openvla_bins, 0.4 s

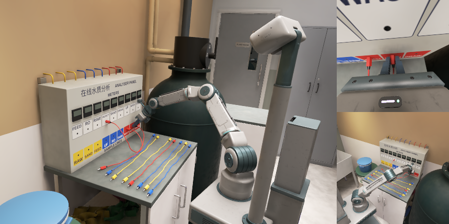R -220 86 1525, -64 63 45, 38 -24 89, 14. Base. Camera 605, 7 -96 -28

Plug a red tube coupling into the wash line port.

128 128 128 127 128 127 58 128 128 128
